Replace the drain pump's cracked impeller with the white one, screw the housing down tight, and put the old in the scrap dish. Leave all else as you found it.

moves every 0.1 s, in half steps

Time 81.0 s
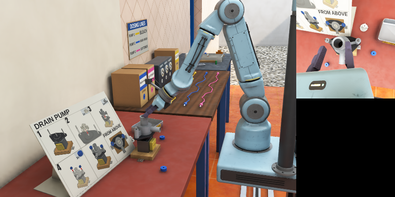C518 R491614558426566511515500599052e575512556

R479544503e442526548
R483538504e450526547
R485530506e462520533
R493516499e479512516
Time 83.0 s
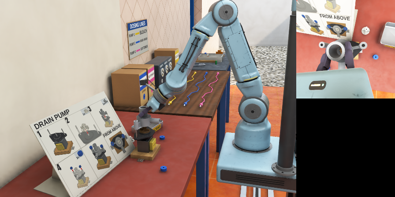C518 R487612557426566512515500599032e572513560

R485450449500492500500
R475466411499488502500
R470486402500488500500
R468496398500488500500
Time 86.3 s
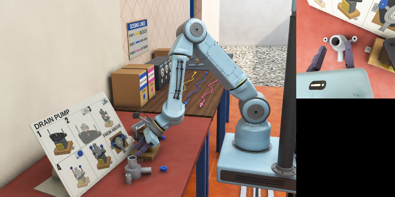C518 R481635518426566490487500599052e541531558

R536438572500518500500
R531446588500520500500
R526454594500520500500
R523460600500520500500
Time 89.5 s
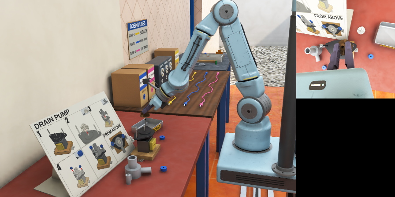C518 R490614563426566511515500599014e575514567

R508496575e520502545
R507506563501502498500e511508561
R508510559e512514567
R507512558502502501500e513518568
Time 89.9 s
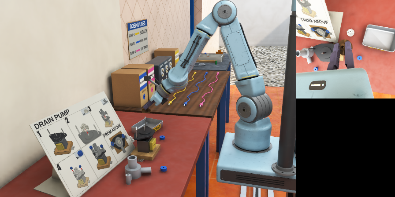C518 R491614580426566513517500599014e578515579

R509520570e515528588
R509530586500502500500e519542609
R511538593e523552616
R511546590500502500500e525562614
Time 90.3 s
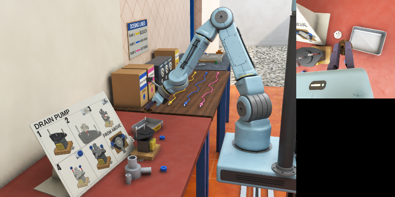C518 R493621598426566514518500598014e582524601

R511550584500504500500e527570608
R510554581e528576601
R513562578500502500500e529584597
R509564570e530590590
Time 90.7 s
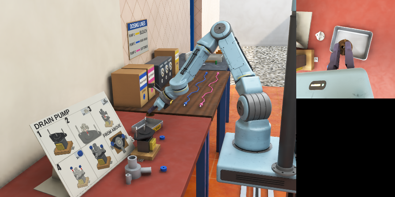C518 R495634616427566515520500598014e588541624

R506560552500502500500e524586574
R506552534e516574555
R503532515500502500500e510544532
hold
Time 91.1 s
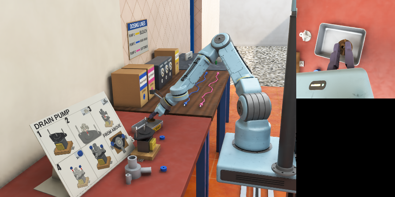C518 R496643622427566516521500598014e592556636

hold
hold
hold
R497526500e502544525
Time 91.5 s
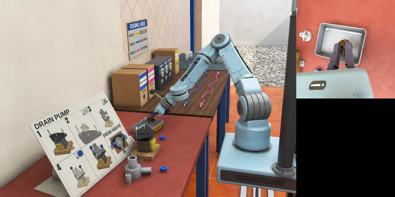C518 R496643622427566516521500598014e592556636

R497552500e507588548
R497554500e510594547
R498536499e512574533
R500520500e509542518
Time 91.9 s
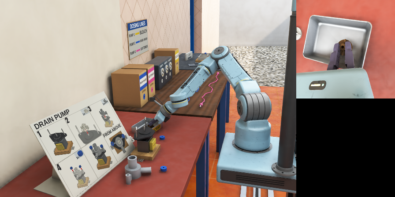C518 R495653622426566516521500598014e594574645

R500508500
hold
hold
R500502500500500500516
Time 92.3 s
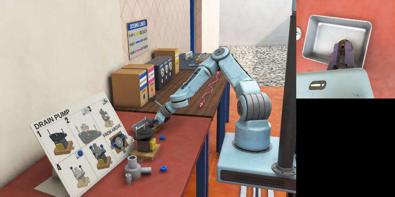C518 R495653622426566516521500598014e594576646

R500500500e505508504
R502498504e509510505
R502498507501500498500e513508506
R501498506
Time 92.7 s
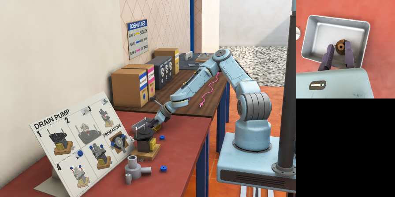C518 R496653623427566516521500598030e596578647

R500500503
hold
hold
R500474500
R497446497500498500500
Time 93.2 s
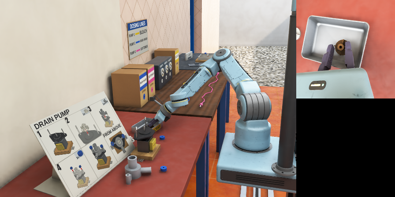C518 R496651623427566516521500598030e597576646

R485436480498486496500
R471442460498472490500
R455458439499464489500
R446474424500460487500
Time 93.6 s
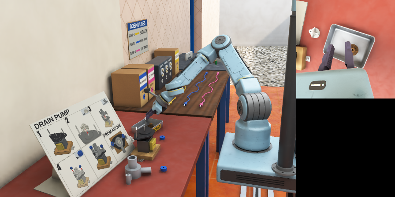C518 R490639615429570502503500600030e590556636

R446490427500464487500
R451498433501466490500e413446430
R458506441501470490500e413454423
R458512447502472491500e410458412
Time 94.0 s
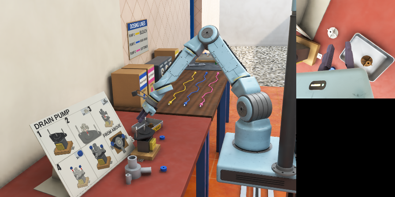C518 R480638601436576486479500598030e570543620

R458514447502474494500e411470413
R464522452502474491500e419486425
R469532462504476493500e430506447
R476536472504480493500e444516467
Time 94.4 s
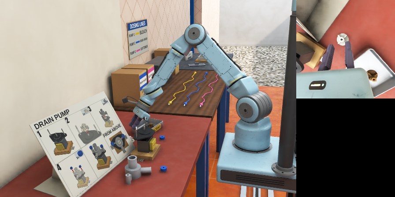C518 R471644589445580475458500591030e552540604

R487524487501490496500e469514484
Re493504496
R503500500500500500500
hold
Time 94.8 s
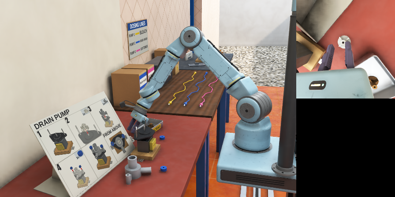C518 R470647588448581473454500589030e549542602

R498500499
hold
R496512499
R491530498
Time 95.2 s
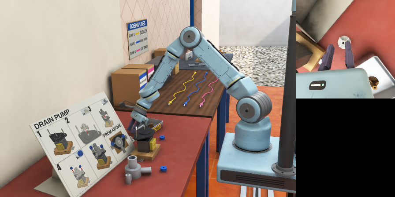C518 R470647588448581473454500589030e548543602

R491540498
R494536498
R497520497
R498508499
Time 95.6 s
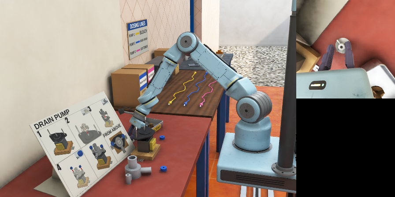C518 R468654587448581473454500589030e545549607

hold
R500500500
R500500500500500500470
R501500498
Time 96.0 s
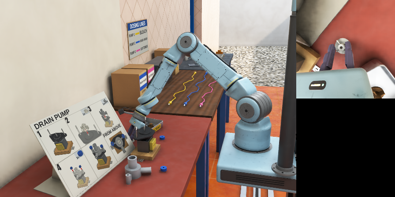C518 R468655587448581473454500589022e545549607

R502500494
R504500493
hold
hold
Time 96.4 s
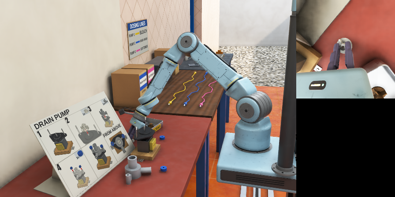C518 R468655586448581473454500589014e546549608

hold
R498466506500506500500
R493432512500512500500
R492408516500516500500
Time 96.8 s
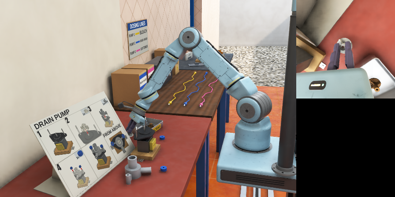C518 R467645587447581476459500591014e547543602

R489404519500522500500
R493398515500524500500
R500398500500524500500
R512406479500524500500
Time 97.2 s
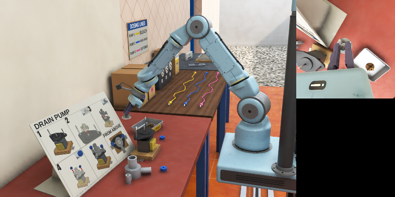C518 R467623589443581486476500597014e553528582

R527418458500524500500
R540442437500524500500
R547464422500524500500
R550486414500522500500
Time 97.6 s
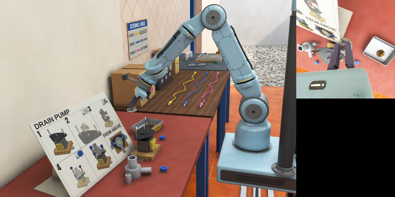C518 R476611575441581496494500600014e565517564

R554502413500522500500
R549518419501522498500
R543528426500522500500
R533538444500518500500
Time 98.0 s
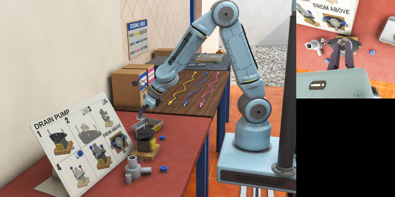C518 R486615559441581505509500600014e571513552

R521544468501512498500
R507532488
R502514494
hold
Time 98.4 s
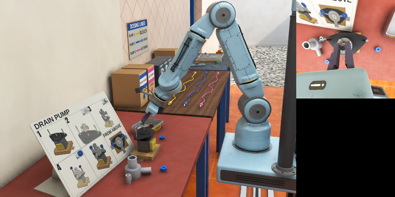C518 R489621555442581509515500599014e568515553

R500500500
hold
R500502500
R499504502499500502500
R500508503
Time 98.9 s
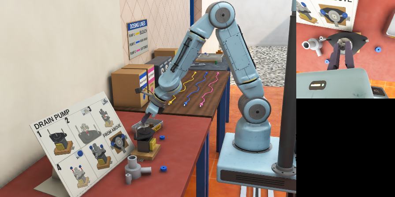C518 R489621555442581509514500599014e568515554

R500508503
R500506497
R500508500
R500506500
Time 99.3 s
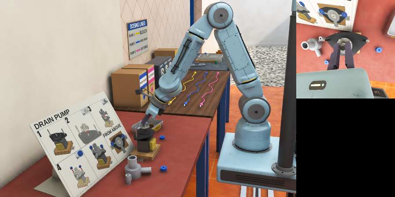C518 R489623555442581508514500599014e566515556

hold
hold
hold
R500512500
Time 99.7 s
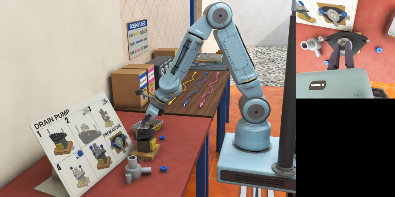C518 R489623555442581508514500599014e566516556

R500524500
R497528500
R500524500
R500512500
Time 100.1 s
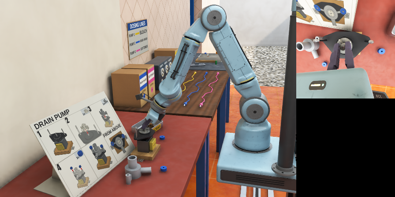C518 R489628555441581508515500599014e561518559

hold
R500506500
hold
R500506500501502498516
R500504500
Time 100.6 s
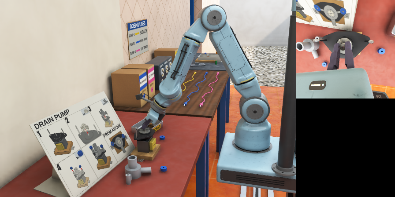C518 R489629555442581509515500599016e561518559

R500498500500500500500
R500496503
R502498507
R501500506
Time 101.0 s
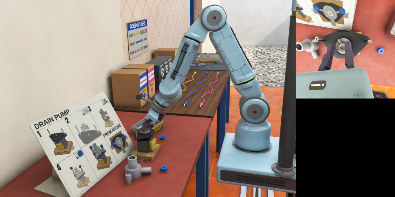C518 R489629556442581509515500599030e561518560

hold
hold
R500474500500498500522
R498450493
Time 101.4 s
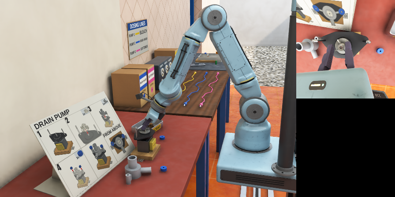C518 R489627556442581509515500599032e563517559

R497448463501492506500
R491468433501484511500
R488492414501482511500
R487510406501482511500
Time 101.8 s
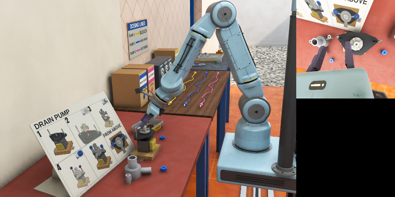C518 R487619544436577503505500600052e568515554

R483524405500482513500e453518487
R483532411500482513500
R479542412500480513500
R476548423500482513500
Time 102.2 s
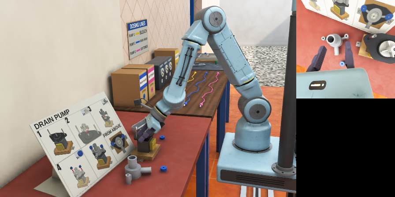C518 R484626523429571494491500600052e555520551

R477548447498486512500
R480544468498488509500
R487526487
hold
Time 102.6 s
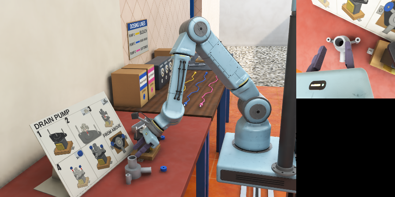C518 R480635515426566487483500599052e543529550

hold
hold
R499500502
hold
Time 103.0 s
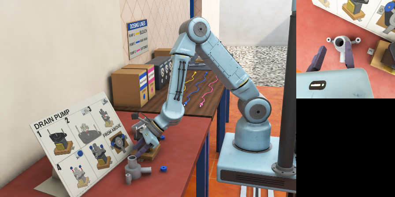C518 R480635515426566487483500599052e543529550

R494510501
R486528498e468526510
R478542498e451544524
R477548499e444552536
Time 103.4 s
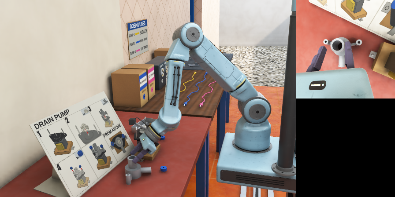C518 R476642515426566487483500599052e537534553

R480544499e450552539
R484536497e459546536
R490522497e474532525
hold
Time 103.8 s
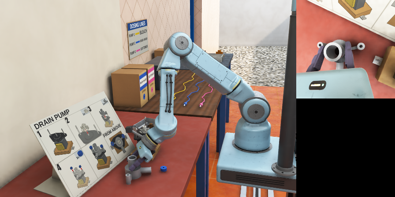C518 R473648514426566487483500599052e527544560

hold
hold
hold
R502500494500500500460
R502500488500500500460
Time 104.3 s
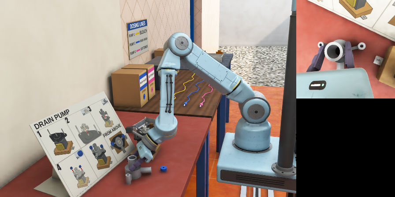C518 R473648513426566487483500599048e527544559

R500502490500500500460
R500502497500500500460
R500500500500500500466
hold
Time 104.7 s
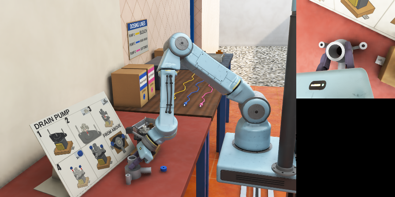C518 R473648512426566487483500599033e527544558

hold
hold
R500466500500502500500
R502430501500506500500
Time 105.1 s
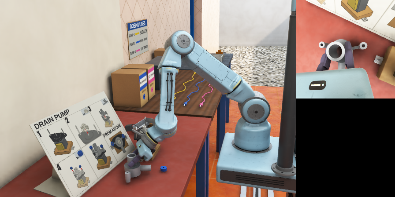C518 R473643512426566488484500599033e529542558

R504404501500510500500
R503400503500512500500
R504396508500512500500
R507396516500512500500
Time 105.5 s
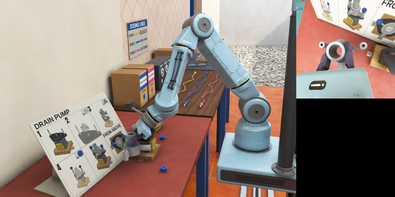C518 R474621514425566495493500600033e547526554

R512406536500512500500
R516420555500512500500
R523442576500512500500
R528460591500514500500
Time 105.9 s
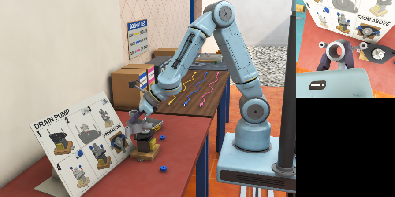C518 R478605528425566501502500600033e567515554

R529478600500514500500
R529492602500512500500
R529506600500512500500
R528514591500512500500
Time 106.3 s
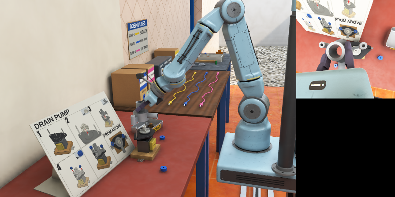C518 R484604547425566507510500599033e578512558

R521526569500510500500
R512532539500506500500
R504524517
hold
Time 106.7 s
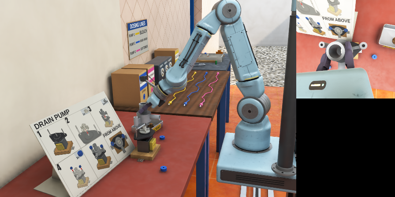C518 R487609558426566511515500599033e576513563

hold
hold
R500504500500502500500
R498506499
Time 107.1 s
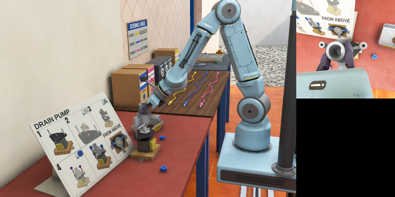C518 R487610558426566512516500599033e576513563

R498508499
R500506500
R500506500
R500508500
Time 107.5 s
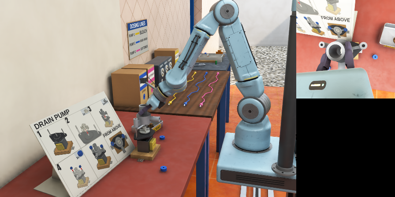C518 R487612558426566512516500599033e574513564

hold
hold
hold
R500518500
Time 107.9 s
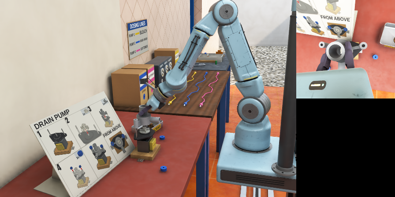C518 R487612558426566512516500599033e573514564

R500534500
R498542499
R501540498
R500534500
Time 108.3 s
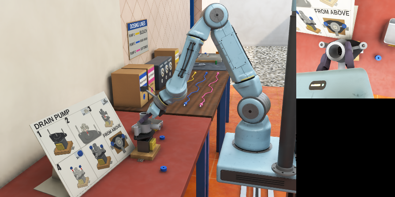C518 R487621557426566512516500599033e565517569

R500526500
R500514500
R500506500
R500506500500500500500
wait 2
R500504500500500500519
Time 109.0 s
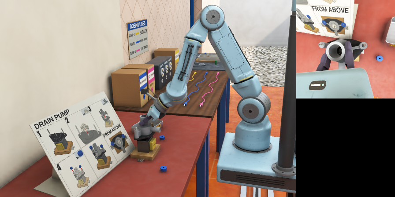C518 R487623557425566512516500599033e562519571

R499500502
R501498506
R502498510
R501500508
